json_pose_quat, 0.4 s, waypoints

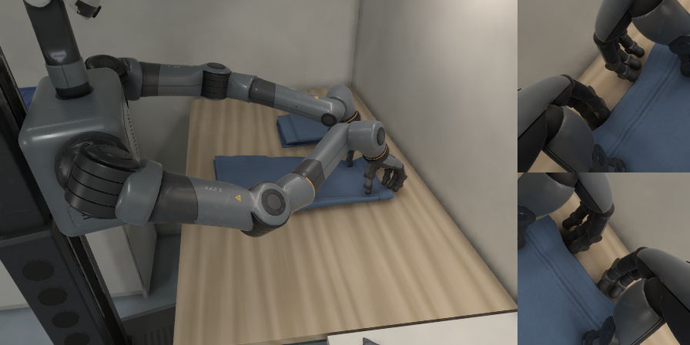R 746 -38 21, -7 -2 -100, 97 22 -7, 55, tips 17 11 124, 27 83 125, 6 83 125, -16 83 121. L 759 70 22, -6 3 -100, -89 46 7, 55, tips 17 -11 124, 27 -82 125, 6 -82 124, -16 -82 121. Base. Camera 184 -772 705, 23 78 -58, 95 -31 -4
{"right": {"position": [0.746, -0.038, 0.021], "rotation": [0.023, -0.624, -0.780, 0.028], "gripper": 0.055, "thumb": [0.017, 0.011, 0.124], "index": [0.027, 0.083, 0.125], "middle": [0.006, 0.083, 0.125], "ring": [-0.016, 0.083, 0.121]}, "left": {"position": [0.759, 0.070, 0.022], "rotation": [0.018, 0.521, -0.853, -0.031], "gripper": 0.055, "thumb": [0.017, -0.011, 0.124], "index": [0.027, -0.082, 0.125], "middle": [0.006, -0.082, 0.124], "ring": [-0.016, -0.082, 0.121]}, "base": [0.000, 0.000, 0.000]}

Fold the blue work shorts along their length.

{"right": {"position": [0.745, -0.038, 0.015], "ring": [-0.016, 0.082, 0.121]}, "left": {"position": [0.758, 0.070, 0.016], "middle": [0.006, -0.083, 0.124]}}
